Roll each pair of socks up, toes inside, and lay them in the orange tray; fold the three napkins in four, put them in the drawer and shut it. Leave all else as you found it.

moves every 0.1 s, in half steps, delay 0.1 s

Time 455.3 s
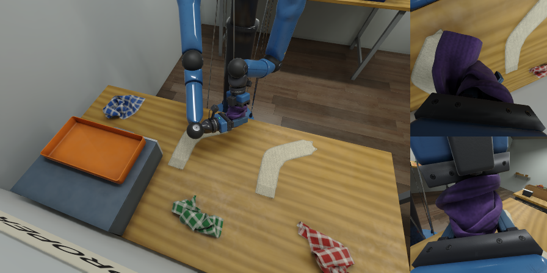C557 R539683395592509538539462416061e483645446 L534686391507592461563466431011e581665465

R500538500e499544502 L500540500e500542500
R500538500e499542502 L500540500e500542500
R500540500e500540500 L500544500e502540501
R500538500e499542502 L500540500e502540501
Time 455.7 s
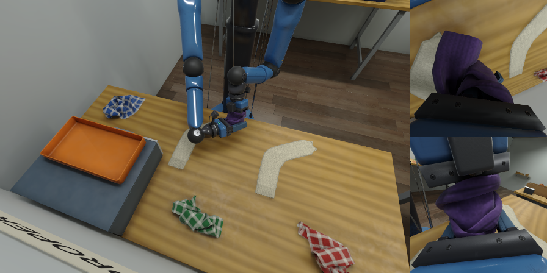C557 R539693395592510538539462416061e483654446 L533695391506592461563466431011e581674465

R500538500e499542502 L500540500e500540500
R500538500e499542502 L500540500e500540500
R500534500e499544504 L500536500e500540500
R500522500e500544508 L500524500e497536497
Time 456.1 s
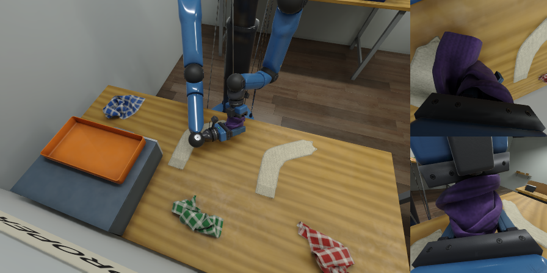C557 R539701395592510538539462416061e483663446 L533704391506592461563466431011e581683465

hold
hold
hold
hold
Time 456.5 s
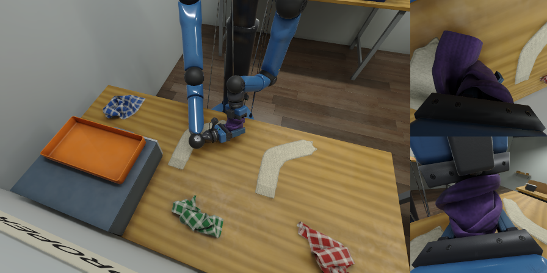C557 R539703395592510538539462416061e483668447 L533706391506592461563466431011e580688464

hold
hold
R500500500500500500505
R500500500
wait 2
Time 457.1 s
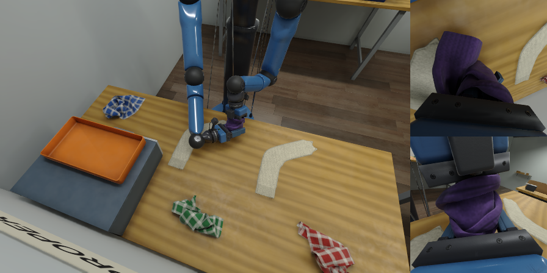C557 R539703395592510538539461416061e483668447 L533706391506592461563466431011e580688464

hold
hold
R500500500502502501504
hold
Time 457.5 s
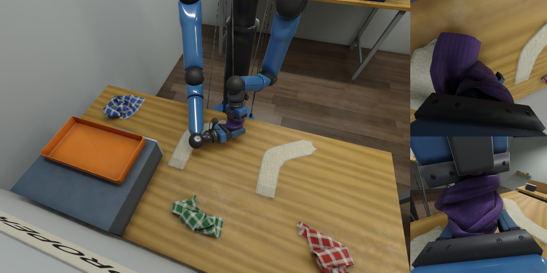C557 R539703395592510538539461416066e483668447 L533706391506592460564466431013e580688464

R500500500500500500500
hold
hold
hold
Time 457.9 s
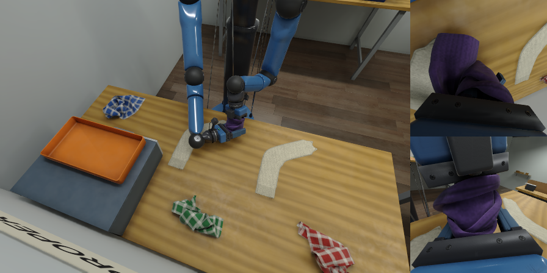C557 R539704395592510538538462416070e483668447 L533706391506592460564466431013e580688464

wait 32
L500500500500500500504
hold
hold
hold
R500498500500500500497
R500498500500500500496
R500500500500500500509 L500500500500500500506
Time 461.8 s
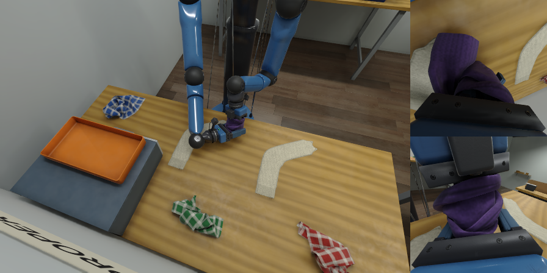C557 R539704395592510538538462416071e483668447 L533706391506592460564466431016e580688464

hold
hold
R500498500
hold
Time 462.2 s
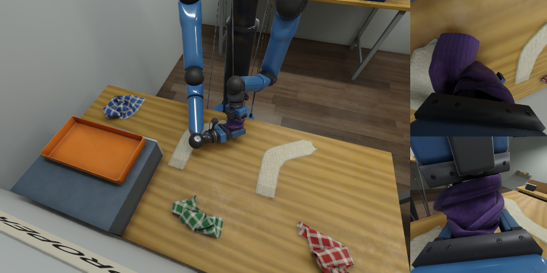C557 R539704395592510538539462416071e483668447 L533706391506592460563466431019e580688464

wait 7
L502500501500500500492
hold
hold
hold
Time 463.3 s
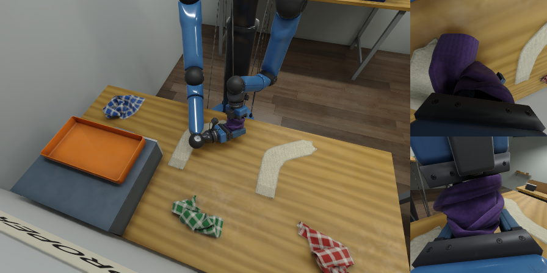C557 R539704395592510538539462416071e483668447 L534706391506592460563466431019e580688464

hold
hold
hold
hold
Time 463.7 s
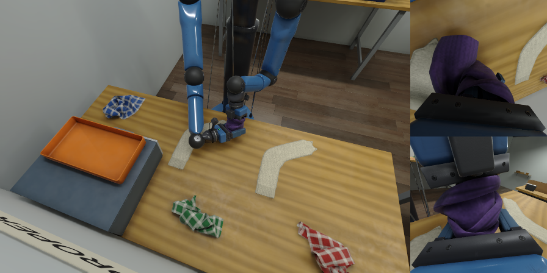C557 R539703395592510538538462416070e483668447 L534706391506592460563466431011e580688464

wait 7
L499496502500500500507
L499490504
L500488506
L500488506
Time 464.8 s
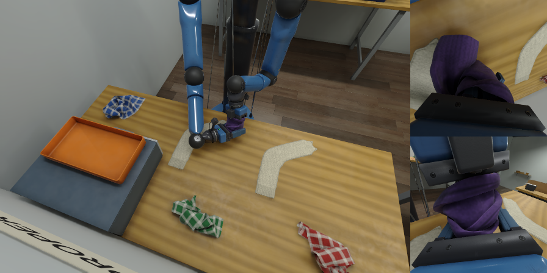C557 R539703395592510538538462416070e483668447 L534705391506592461563466431011e580688464

L499490504
L499490504
L499488504
L498488506
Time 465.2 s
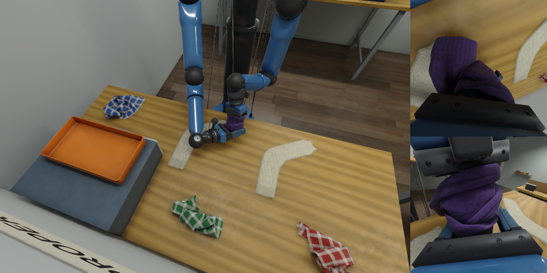C557 R539703395592510538538462416070e483668447 L534703392506592460563466431018e580688464

L498488506
L500488506
L501488504
L499490504
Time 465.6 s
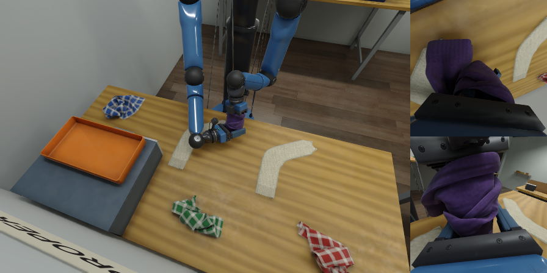C557 R539703395592510538538462416070e483668447 L533700393506592460563466431018e579688464

hold
hold
hold
hold
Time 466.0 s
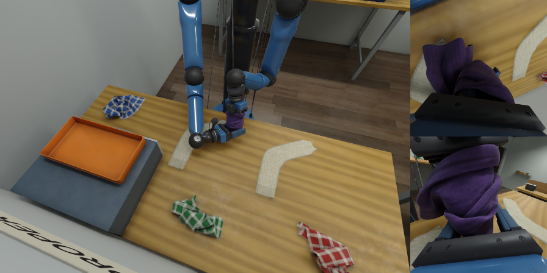C557 R539703395592510538538462416070e483668447 L533699394506592460563466431018e579688463

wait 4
R500500500500500500495
hold
hold
hold
R500498500500500500495
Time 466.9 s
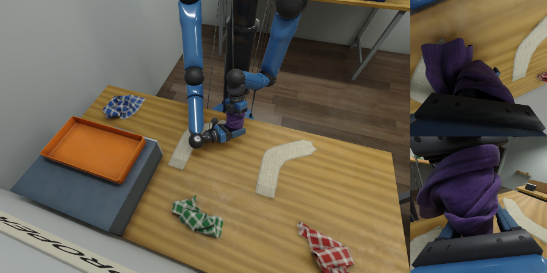C557 R539704395592510538538462416066e483668447 L533699394506592460563466431018e579688463

hold
R500500500500500500497
hold
hold
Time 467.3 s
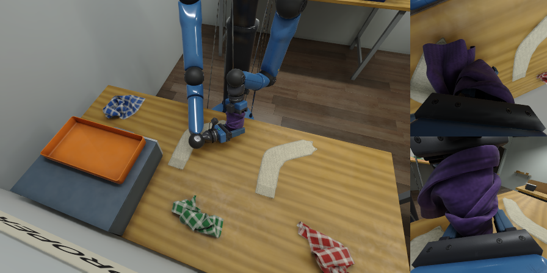C557 R539704395592510538538462416058e483668447 L533699394506592460563466431018e579688463

R500498500500500500495
hold
R500498500500500500496
hold
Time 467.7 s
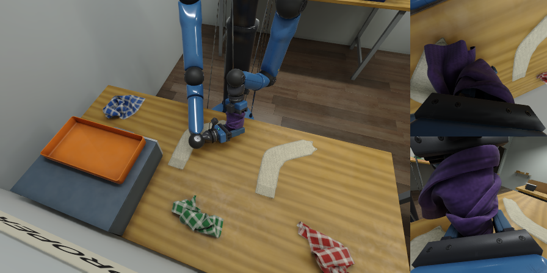C557 R539703395592510538538462416054e483668447 L533699394506592460563466431018e579688463

R500500500500500500495
hold
R502498499498500499495
hold
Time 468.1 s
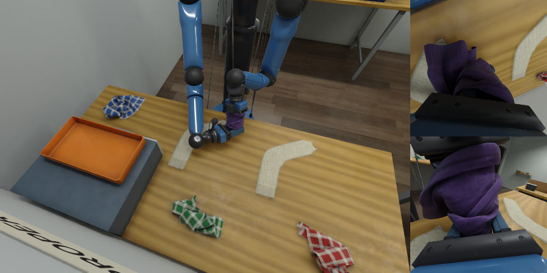C557 R539704395592510538539462416047e483668447 L533699393507591460563465431017e579688463

R501496498500500500496
hold
hold
R503496497500502500495
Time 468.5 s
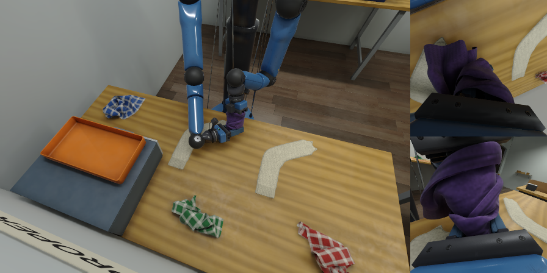C557 R539704395592510538539462416041e483668447 L533699393507591460563465431017e579688463

hold
R501496496498502499495
hold
R501494496500500500495
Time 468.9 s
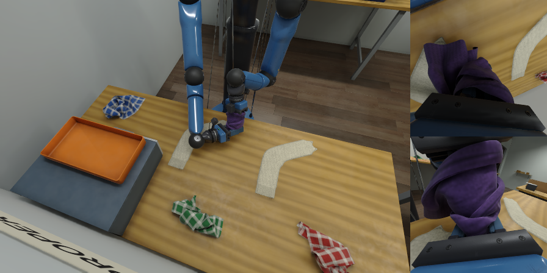C557 R539704395592510538539462416035e483668447 L533699393507591459563465431016e579688463

hold
R504494495501502498495
hold
R501494496500500500495
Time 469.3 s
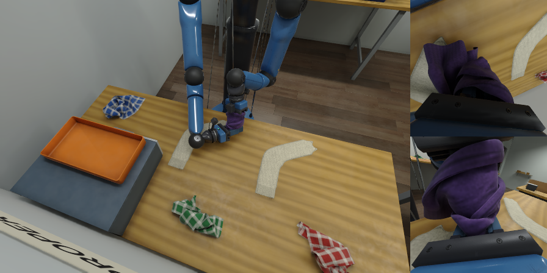C557 R539704395592510538539461416030e483668447 L533698393507591459563465431016e579688463

hold
R504494495
hold
R504494495500502500495
hold
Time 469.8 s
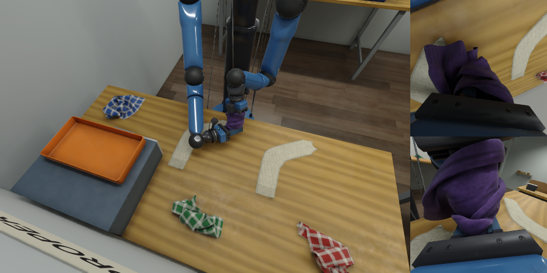C557 R539704396592510539539461417029e483668447 L533698393507591459563465431016e579688463

R502492494502502499505
hold
hold
hold
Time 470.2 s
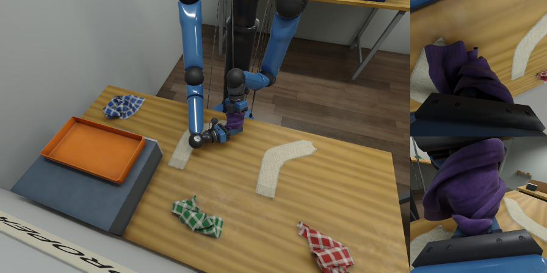C557 R539704396592510538539462416027e483668447 L533698393507591459563465431016e579688463

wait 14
L498504506
L498502508502500501497
R504494495500502500505 L498500508499500502500
L498500508
R501496496500500500505 L498500506
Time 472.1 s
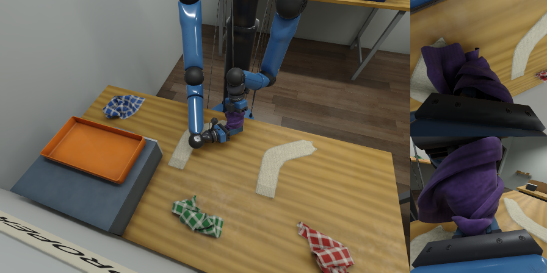C557 R539704395592510538539462416025e483668447 L533698394507591459563464431013e579688463

R501496498500500500505 L499498504500500500503
R501496498500500500505
hold
R501498498502502501505
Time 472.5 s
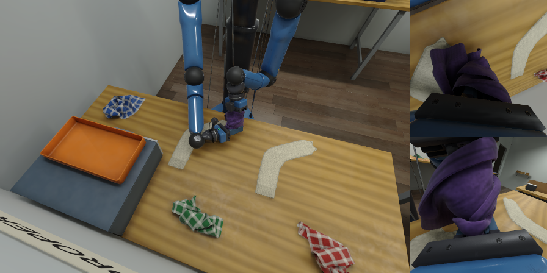C557 R539704395592510538539461416022e483668447 L533697394506591458563464432012e579688463

hold
hold
hold
hold
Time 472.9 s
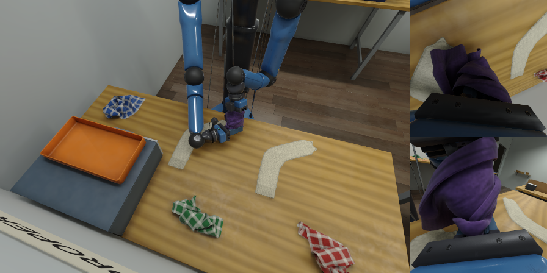C557 R539704395592510538538462416021e483669448 L533697394507591458563464432014e579688463

hold
hold
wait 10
L501498504500500500500
L501492504498500499500
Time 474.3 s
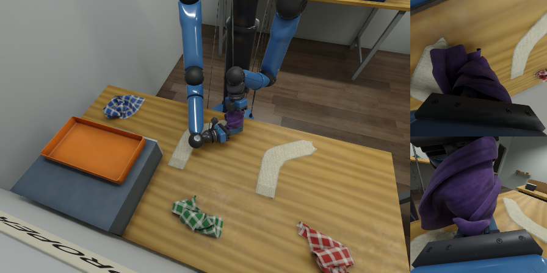C557 R539704395592510538538462416021e483669448 L533697394507591458563464432014e579688463

R501498498500500500505 L499492504496500501500
L499492504
R502498501500500500505 L499492504498500501500
L499492504
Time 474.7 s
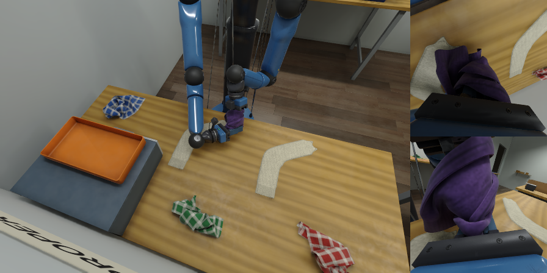C557 R539704395592510538538461416019e483668447 L533696395506590456563462432015e579688464

R500500500501500498505 L499492504498500499500
L499490504496500499500
L499490504
L499492504498500501500
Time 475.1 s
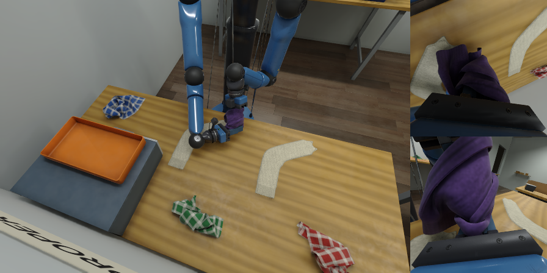C557 R539703395592509538538461416018e483668447 L533694395507589454563461433015e579688464

L499492504498500501500
L501492504498500501500
L501490504498500499500
R500500500500500500505 L499492504496500499500
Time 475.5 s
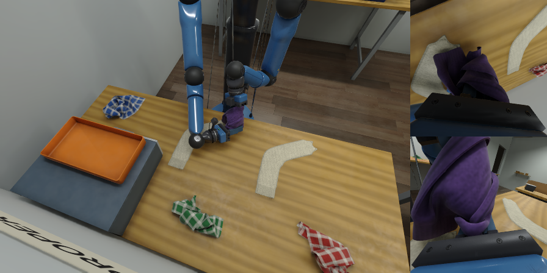C557 R539703395592509538538461416017e483668447 L533692396506588452564460434015e580688465

hold
L499498502
hold
hold
hold
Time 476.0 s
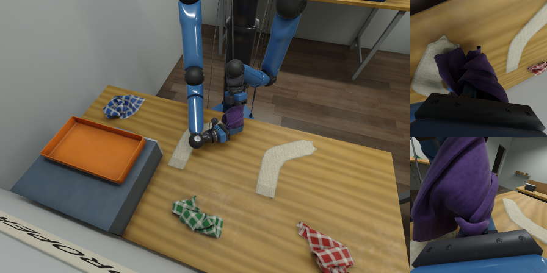C557 R539704395592509538538461416017e483668447 L533691397506587451563459435015e580688465

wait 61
L501496502496500501497
L501492502492500500500
L501492504488500499500
L500492508488500499500
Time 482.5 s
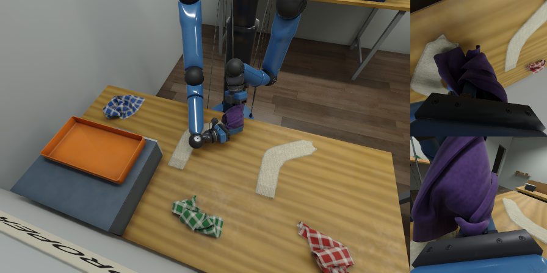C557 R539704395592509538538461416017e483668447 L533690397507585447563456437015e581688465

L500492508487500501500
L498492506487500501500
L499492504492500500500
L501492504496500499500
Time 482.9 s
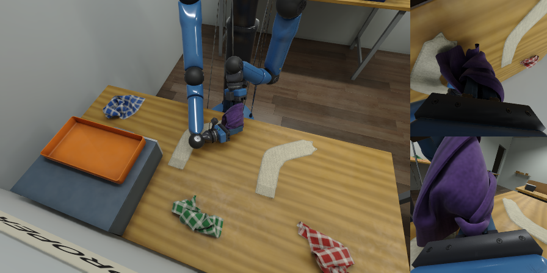C557 R539704395592509538538461416017e483668447 L533689398507579440563450441012e584688468

L501494504498500499500
L499494504
L499496502498500499500
hold
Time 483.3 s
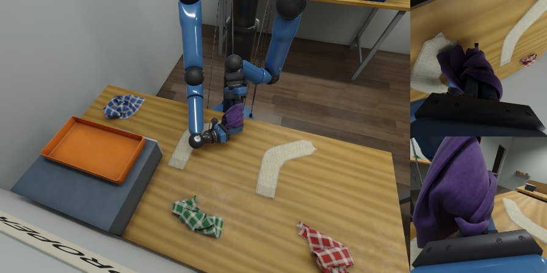C557 R539704395592509538538461416017e483668447 L533687399507579439563449442012e584688468

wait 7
L499498502
L499496502
L499492504
L500490506498500501500
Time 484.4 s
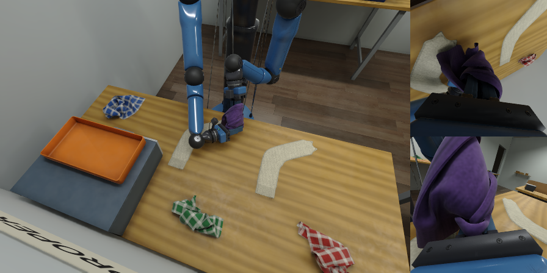C557 R539704395592509538538461416017e483668447 L533687399507578438563448442012e584688468

L500490508496500501500
L499488510
L499488510498500499500
L498488508496500499500
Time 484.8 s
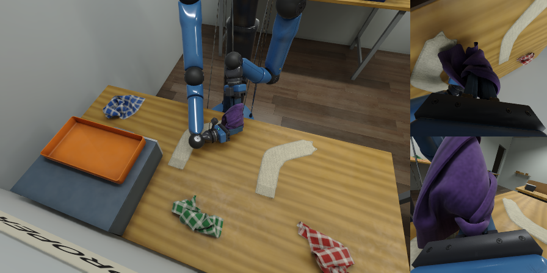C557 R539704395592509538538461416017e483668447 L532685401507577437563447443012e585688468

L498486508
L499486510498500499500
L499488510496500499500
L499488510
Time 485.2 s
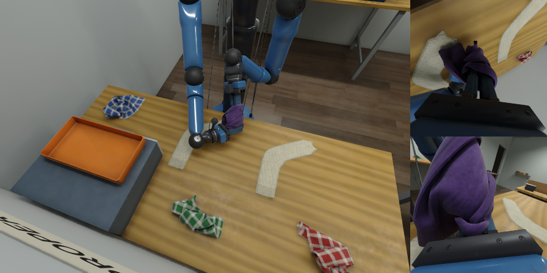C557 R539704395592509538538461416017e483668447 L532682403507576435563446444012e584688468

L499486510496500501500
L499486510494500500500
L499484512494500500500
L499482512492500500500
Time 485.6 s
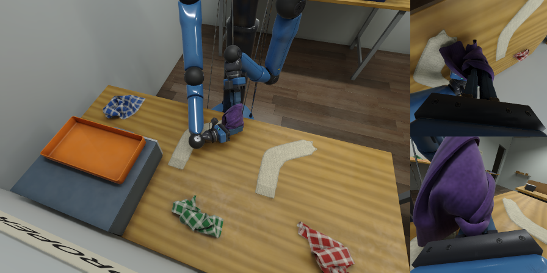C557 R539704395592509538538461416017e483668447 L532679405507573432563444446012e584688468

L498482514490500499500
L498482516490500499500
L498482516488500499500
L499482516488500499500
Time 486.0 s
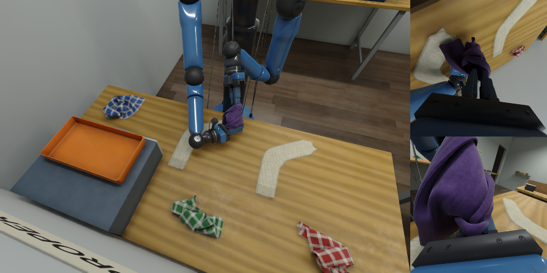C557 R539704395592509538538461416017e483668447 L531675408508568427563440450012e585688468

L500482515490500499500
L499484512492500498500
L498490508494500498500
L499496504
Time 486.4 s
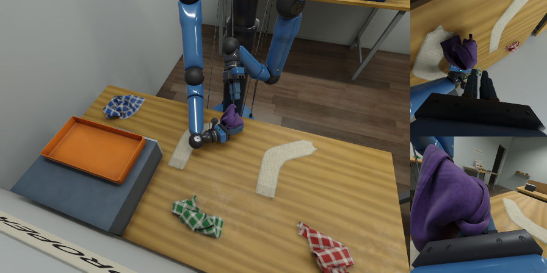C557 R539704395592509538538461416017e483668447 L531672411508562422562436455012e585688468

hold
hold
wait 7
R500496500499500502500 L504496493497500497500
R501492498499498504500 L509492484493500494503
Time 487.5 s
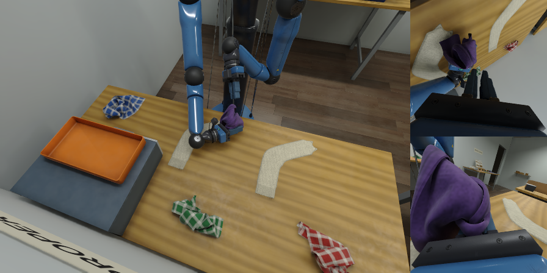C557 R539704395592509538538461416017e483668447 L531671412508561421562435456012e585688468

R502488499496498505500 L516486467489498488500
R503484497494498507500 L522478452484496483500
R504480495491496508500 L527474443480496476500
R504476493488494511500 L530470440479496473500
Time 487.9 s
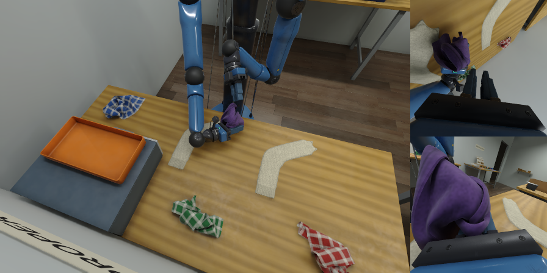C557 R540701394591514538541461418017e484669448 L534668405515554417556427462015e585688468

R504476493488494513500 L534468441479496471500
R505478491488496513500 L536468446480494469500
R505482489488496513500 L537468450480494467500
R503484488485494515500 L536468454483494466503
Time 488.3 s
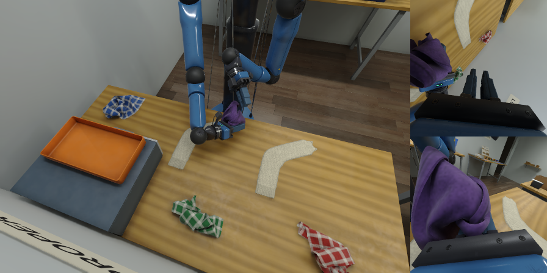C557 R541696392588526540547458423017e485669448 L542662392528536411540411476015e585688468

R501488488485494515500 L537468459485494466500
R502490486487494515500 L534468462487494467500
R502492486487494515500 L533470466489492466500
R500494485485496515500 L534470468491492466504
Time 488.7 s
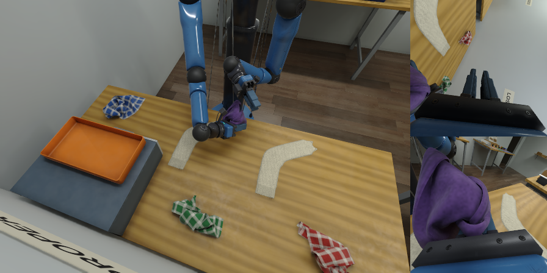C557 R541694390583539540555456429017e486667446 L549655382538518409516402488015e585688469

R500496485485496515500 L534472470491492466500
R501494484485496515500 L531472473492492464500
R501496482485496515500 L530474475493492465500
R499498481485496515500 L530474475495490465500
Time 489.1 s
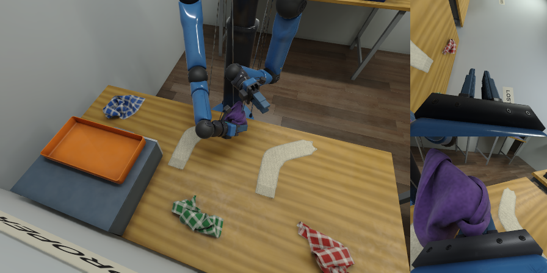C557 R541692386576553538562455436017e488665444 L557649375547500412490401494019e585688469

R497498480486496513500 L528476477497490466500
R497498480484496512500 L525476478497490466500
R497500480483496514500 L524478480499490466500
R497500480485496515500 L524480482500490465503
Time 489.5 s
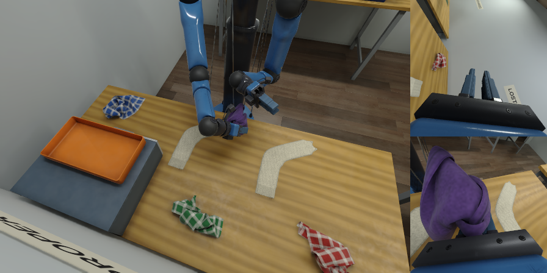C557 R541692382569564533569455443017e490663441 L563643370551485415465406495019e585688469

R496498478485498515500 L523482484500490465500
R496498478485498515500 L523484484502490465500
R496500478485498515500 L521484483504490466500
R494500477483498514500 L520484483504488466500
